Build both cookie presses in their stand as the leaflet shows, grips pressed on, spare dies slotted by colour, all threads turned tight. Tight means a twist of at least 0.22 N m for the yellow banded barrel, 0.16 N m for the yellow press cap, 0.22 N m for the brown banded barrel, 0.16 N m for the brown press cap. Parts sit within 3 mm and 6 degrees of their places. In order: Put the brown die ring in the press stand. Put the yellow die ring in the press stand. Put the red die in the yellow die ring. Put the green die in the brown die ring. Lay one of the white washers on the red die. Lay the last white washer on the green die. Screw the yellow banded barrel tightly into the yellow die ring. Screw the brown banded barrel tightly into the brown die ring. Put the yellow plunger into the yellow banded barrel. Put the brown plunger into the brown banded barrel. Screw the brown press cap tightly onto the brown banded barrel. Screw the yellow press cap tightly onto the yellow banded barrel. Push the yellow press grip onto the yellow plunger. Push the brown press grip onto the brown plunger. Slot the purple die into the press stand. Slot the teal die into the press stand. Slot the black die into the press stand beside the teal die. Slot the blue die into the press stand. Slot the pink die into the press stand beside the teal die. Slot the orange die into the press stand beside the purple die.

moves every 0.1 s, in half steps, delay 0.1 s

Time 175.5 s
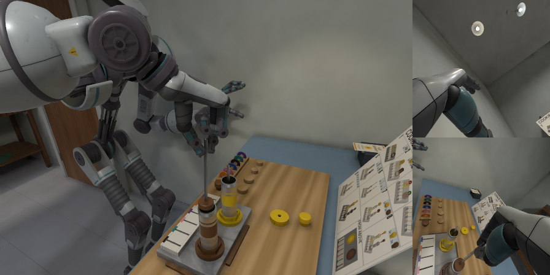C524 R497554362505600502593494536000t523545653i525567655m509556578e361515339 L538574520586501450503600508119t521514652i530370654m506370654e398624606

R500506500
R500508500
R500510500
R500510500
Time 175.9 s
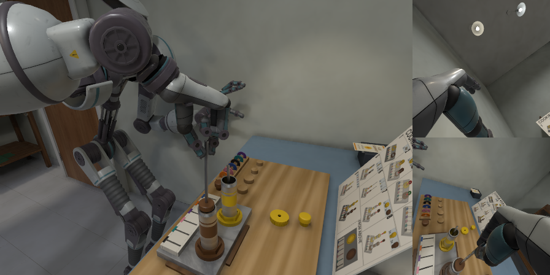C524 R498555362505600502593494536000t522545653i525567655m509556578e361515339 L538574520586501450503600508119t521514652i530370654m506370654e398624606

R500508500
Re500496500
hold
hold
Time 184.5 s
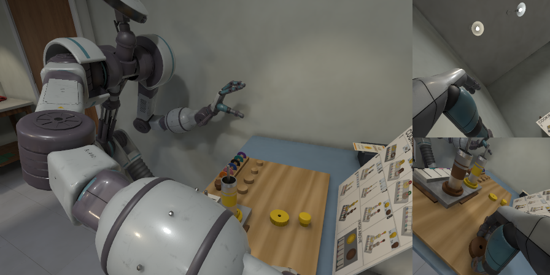C524 R525626316500600500533500594049t521521653i534590655m509591655e433544347 L538574520586501450503600508119t521514652i530370654m506370654e398623606

R500480500500496500500t501517498i499493499m500493498
R500456500500492500500e498472498
R500426504500486500500i499491499m500492498e498456496
R496404508500480500500e498448494
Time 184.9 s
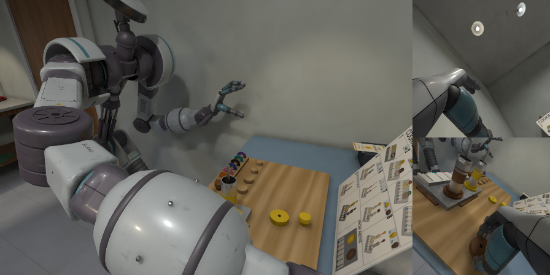C524 R525621316500600500529500596046t522524653i534591655m509591654e432541347 L538574520586501450503600508119t521514652i530370654m506370654e398623606

R491394516500476500500e490446492
R485394523500474500500t501515497e482446489
R476400537500474502500e469448487
R470404547502476502500e461454484
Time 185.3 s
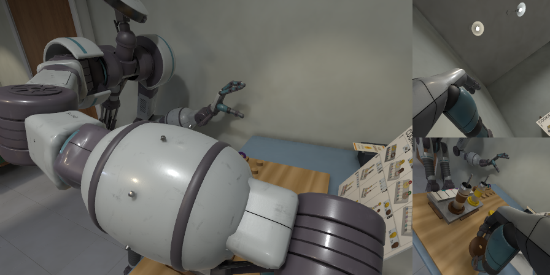C524 R523600320501600499513501599046t522524653i534590655m509590654e430530345 L538574520586501450503600508119t521514652i530370654m506370654e398623606

R462416558502476502500e449456484
R455426566502474502500
R455442568502476502500
R459458566502480502500
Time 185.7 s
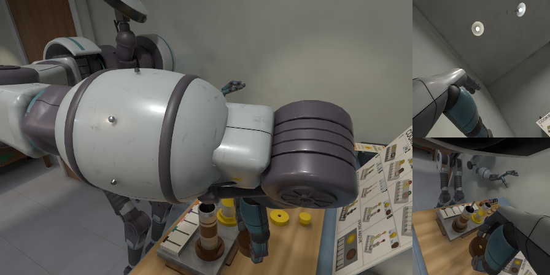C524 R515583332500600499495501600046t522524653i534590655m509590654e419521341 L538574520586501450504600508119t521514652i530370654m506370654e398623606

R461468562502482500500e458484490
R459470562502482500500e458482492
R453470572502478502500e462488492
R449468582502476502500e458486494
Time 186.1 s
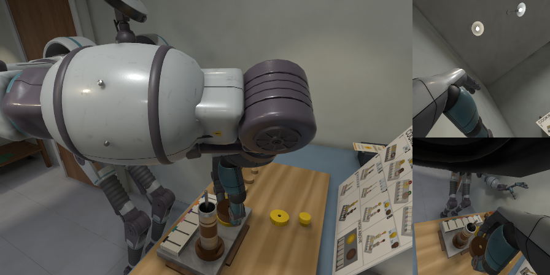C524 R507576345501600499482501598046t522524653i534590655m509590654e410517339 L538574520586501450504600508119t521514652i530370654m506370654e398622606

R449474584504476502500 Le500504500
R455474574504480500500e466488497
R466508551504486502500 Le500506500
R487514523502492500500e492504498
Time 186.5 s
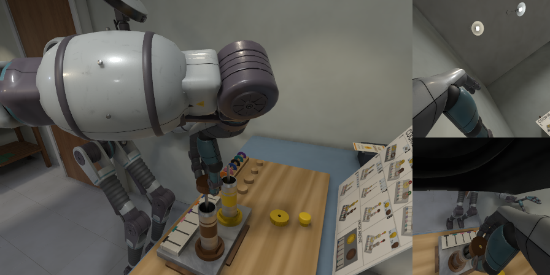C524 R497571361500600499466501594046t522524653i534590655m509590654e402516338 L538573520586501450504600508119t521514652i530370654m506370654e397622606

R496530508e502510498 Le500508500
R502508500
hold
hold
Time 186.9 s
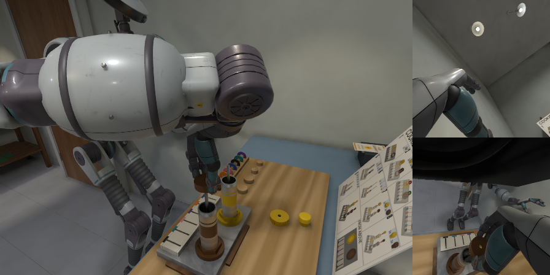C524 R496573363500600500464500593046t522524653i534590655m509590654e401516337 L538573520586501450504600508119t521514652i530370654m506370654e398623606

R500514498502500504500
R502528496502500510500
R502528496502500508500
R502516498t500515498
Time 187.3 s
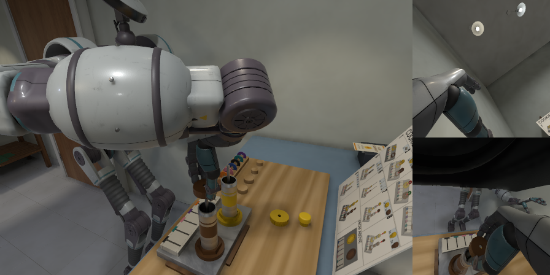C524 R496577362496600501464498593046t522524653i534590655m509590654e403517338 L538574520586501450503600508119t521514652i530370654m506370654e398623606

R500512500
R498516500
R500512500
hold
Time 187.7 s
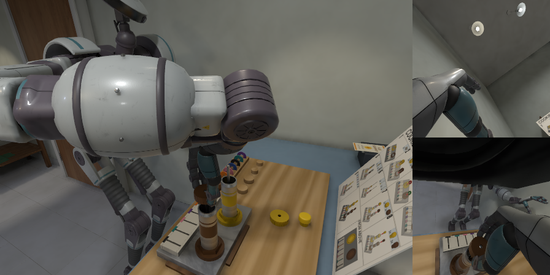C524 R495580362496600501464498593046t521524653i533590655m509590654e404519338 L538574520586501450503600508119t521514652i530370654m506370654e398623606

hold
hold
R500514502
R500526500
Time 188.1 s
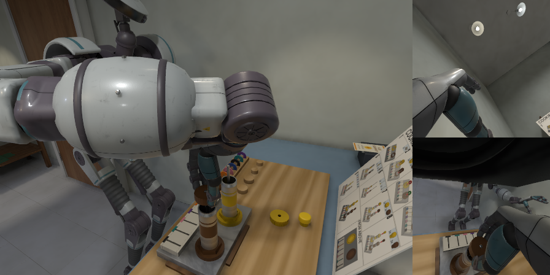C524 R496581362496600501464498593046t521524653i534590655m509590654e404519338 L538574520586501450503600508119t521514652i530370654m506370654e398623606

R500532500500500502500e504508500
R500526500e504504500
R500520500e502504500
R500516500e498504500
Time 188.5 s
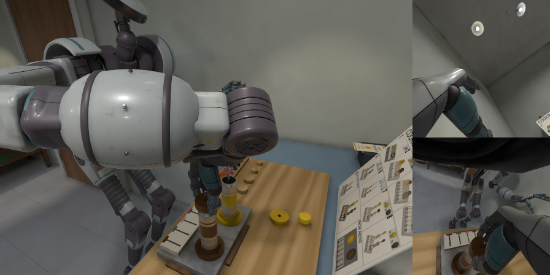C524 R496587362495600501464497593046t521524653i534590655m509590654e404521338 L538574520586501450503600508119t521514652i530370654m506370654e398623606

R500514500498500494500
R498516500498500490500
R498516498498500492500
R500512498
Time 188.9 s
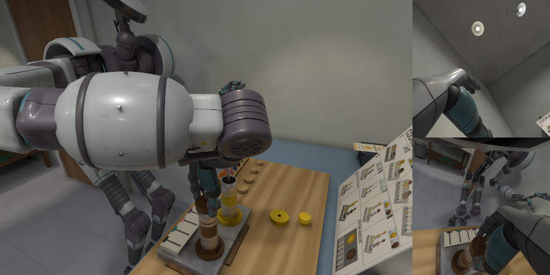C524 R496589362499600500464500593046t521524653i534590655m509590654e403521337 L538574520586501450504600508119t521514652i530370654m506370654e398623606

hold
hold
R500510498502540500500
R500508498502580500500e424504493
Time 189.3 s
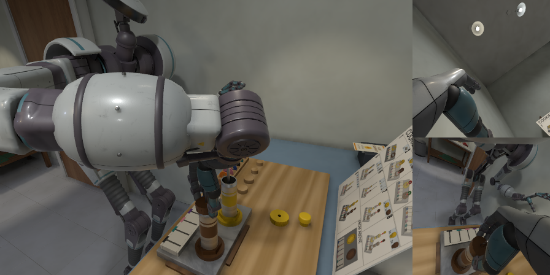C524 R496589362500600499466501594045t521524653i534590655m509590654e402522337 L538574520586501450503600508119t521514652i530370654m506370654e398623606

R496508496502598498500e400502494
R498506498500596498500e398498498
R498508498500590498500
R500508500500586498500
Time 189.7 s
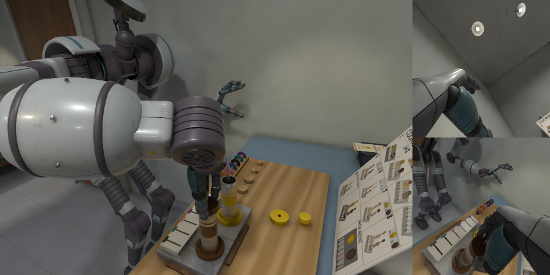C524 R496589362499600500531501595045t520523653i534589655m509589654e386522336 L538574520586501450504600508119t521514652i530370654m506370654e398622606

R498506498500580498500
R498506498500576498500
R498508498500572498500e440494508
R498508500500568498500
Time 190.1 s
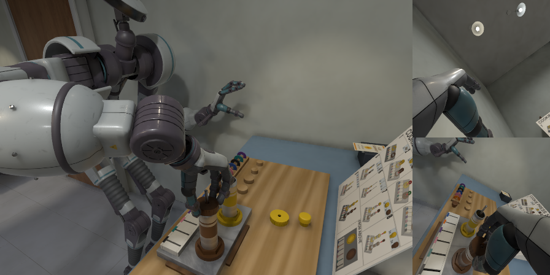C524 R496589362499600500576501565045t520523653i534589655m509589654e370522337 L538574520586501450503600508119t521514652i530370654m506370654e398622606

R498506500500566498500t503516497i499492498m500494499
R498506498500564500500
R498508498498562500500
R498506500498560500500
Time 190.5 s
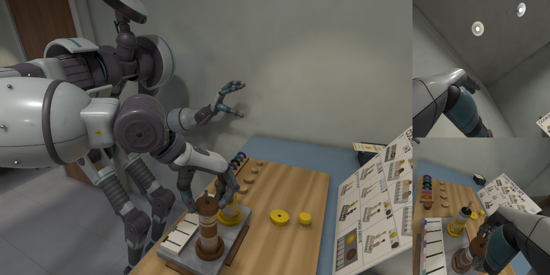C524 R496589362500600501597500525045t521524653i534590654m509589654e361522339 L538574520586501450504600508119t521514652i530370654m506370654e398623606

R498506500498560500500
R498506500500562500500e502496500
R498506500500564500500
R498506502498564500500
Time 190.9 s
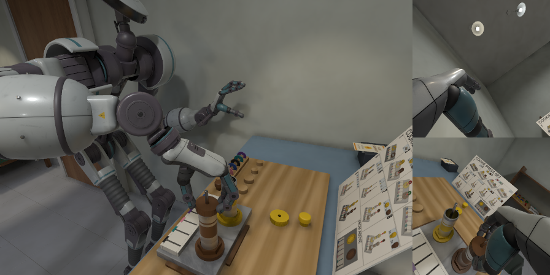C524 R496589362500600501598500482045t521524653i534590654m509589654e359522339 L538574520586501450504600508119t521514652i530370654m506370654e398623606

R500506502498568500500
R500506500498572500500e548488490
R500506502500574502500
R500506502500578502500
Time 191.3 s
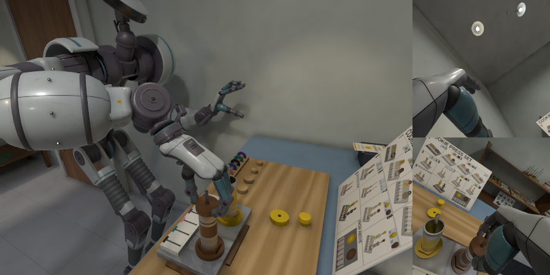C524 R495589362501600500579499439045t521524653i534590654m509589654e365521338 L538574520586501450504600508119t521514652i530370654m506370654e398623606

R500506502500584502500
R500506502498590502500e610486494
R500506502498594502500
R502504502500598504500e624494505
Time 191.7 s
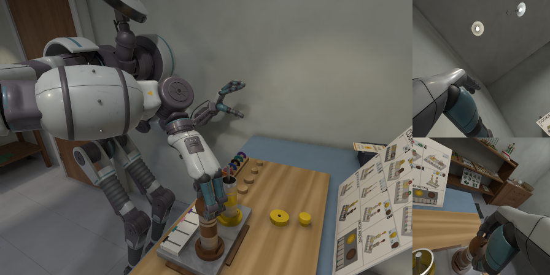C524 R495589362502600500531500405045t521524653i534590654m509589654e382518336 L538573520586501450504600508119t521514652i530370654m506370654e397623606

R502506502500602504500e620496509
R502504504500600504500e610468514
R500504502498566504500e572462513
hold
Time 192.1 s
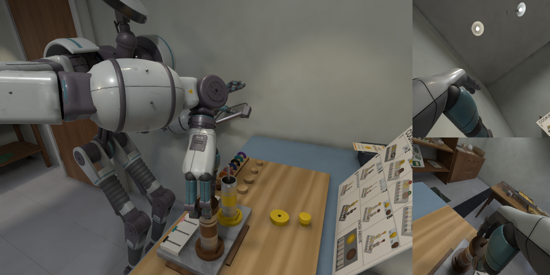C524 R495589362501600500464501407045t521524653i534590654m509590654e404516338 L538573520586501450504600508119t521514652i530370654m506370654e398623606

R498506500500506502500
R500504500
hold
Rt501511499i499493499m500495499
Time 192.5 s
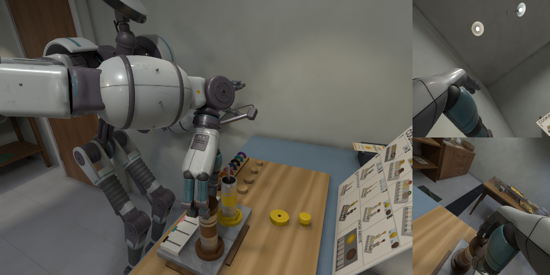C524 R495589362500600500459500409045t522524653i534590654m509590654e408513339 L538574520586501450504600508119t521514652i530370654m506370654e398623606

R500500502500498500500t500504500i500498500m500498500e498490500
R500498500t500499500i500501500m500501500e500484500
R502498500502498500500e500486504
Rt500499500i500501500m500501500
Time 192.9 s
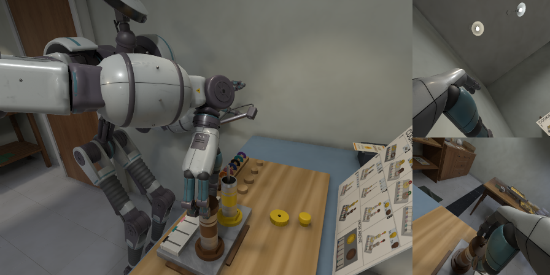C524 R495589362500600500460500408048t521523653i534591655m509591654e408511339 L538574520586501450503600508119t521514652i530370654m506370654e398623606

Ri500501500m500501500
R500498498500492500500t500497500i500503500m500503500e496486502
R500500498500456500500t500496500i500506500m500506500e464482497
R500500498500416500500t500497500i499505500m500506500
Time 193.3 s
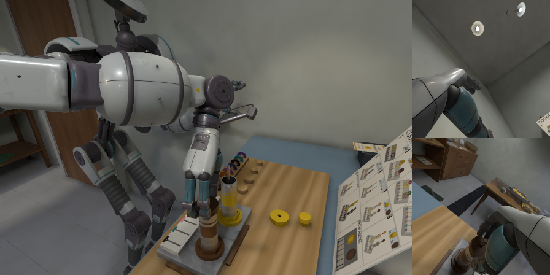C524 R496589362500600500465500406052t521521653i534594655m509593654e408509339 L538574520586501450503600508119t521514652i530370654m506370654e398623606

R498502500500392500500i499502500m500503500
R496500500502388498500
R498500500502390498500
R500500500502392498500e370530503
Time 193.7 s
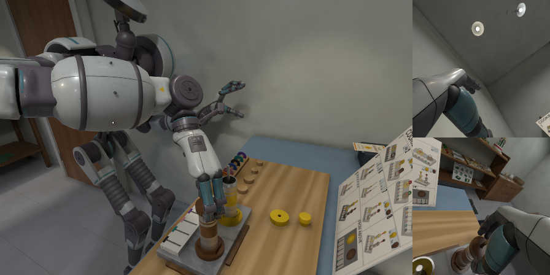C524 R495589362499600500536501407058t521519653i533597655m509598654e389511337 L538574520586501449504600508119t521514652i530370654m506370654e398623606

R500498500502398498500
R500498500502406496500
R498500498502414496500e425516511 Le498500500
R498502498502422498500
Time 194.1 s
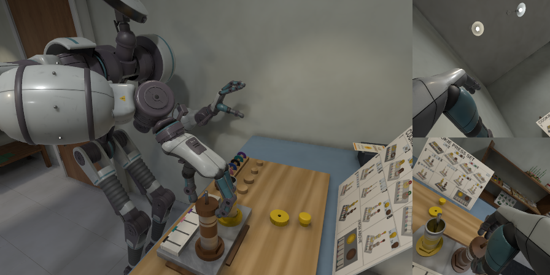C524 R496589362499600499588501452058t521519653i533597655m509598654e367516338 L538574520586501450504600508119t521514652i530370654m506370654e398623606

R500500498502430498500
R500502500504432498500
R500500500504432500500
R500498500502434500500
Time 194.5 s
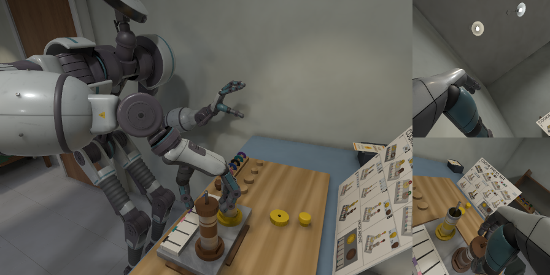C524 R495589362499600499600501501058t521519653i533597655m509598654e360517339 L538574520586501450503600508119t521514652i530370654m506370654e398623606

R502498500502434498500
R502500500502430500500
R502500500502426500500e540516492 Le502500500
R500502502504424502500
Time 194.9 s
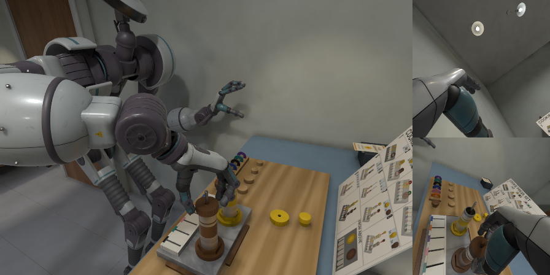C524 R496589362500600499588500547058t521519653i533597655m509598654e363518338 L538574520586501450503600508119t521514652i530370654m506370654e398623606

R500502502504416502500
R502500500502406502500e590502490
R502500500502396502500
R500500502500392502500e616498497
